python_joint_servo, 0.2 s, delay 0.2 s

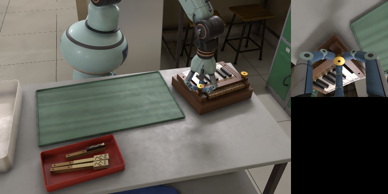R joints 48 41 81 8 53 169, 375 -436 93, 0 0 -100, -75 66 0, 22, tips 0 -20 132, 16 8 132, -17 8 132. Torso joints 251. Base. Camera 192 -1398 818, -2 78 -63, 100 4 1
arm.servo_j([0.837, 0.708, 1.409, 0.148, 0.923, 2.948])
arm.gripper.move(0.022)
arm.move_thumb(0.000, -0.020, 0.132)
arm.move_index(0.016, 0.008, 0.132)
arm.move_middle(-0.017, 0.008, 0.132)
torso.move(0.251)
base.move(0.000, 0.000, 0.000)

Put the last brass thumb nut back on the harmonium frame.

arm.servo_j([0.837, 0.709, 1.409, 0.148, 0.921, 2.888])
arm.gripper.move(0.026)
arm.move_thumb(0.000, -0.023, 0.132)
arm.move_index(0.018, 0.010, 0.132)
arm.move_middle(-0.019, 0.010, 0.132)
